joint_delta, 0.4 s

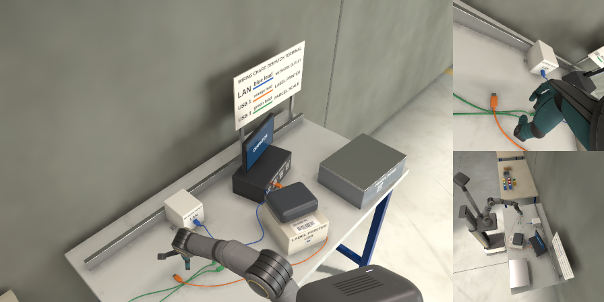R joints -22 28 -16 92 -19 44 63, 556 30 107, -11 12 -99, 73 -67 -16, 20, tips 13 17 90, 14 62 91, 5 36 62. Torso joints 554. Base. Camera -115 450 1219, 56 -52 -64, -70 -71 -4

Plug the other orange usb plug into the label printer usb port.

R345583392482435525890501t500500500i499500500m500500501 B500500500
